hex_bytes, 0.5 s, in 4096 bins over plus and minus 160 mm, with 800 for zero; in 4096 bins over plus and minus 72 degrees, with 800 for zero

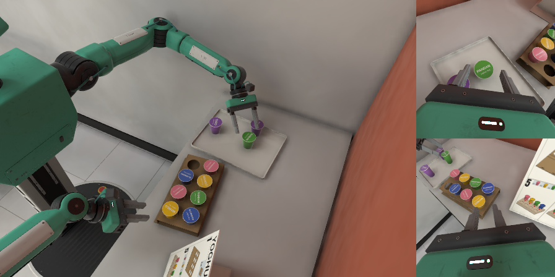R -195 827 418, 72 64 27, 35 0 -94, 32. L 144 893 801, 22 67 -71, -96 0 -29, 70. Base. Camera 982, 0 77 64, 100 1 0

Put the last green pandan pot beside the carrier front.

8007FD7FB800800800B6378E7FC96E7FD8007FD8F4800800800
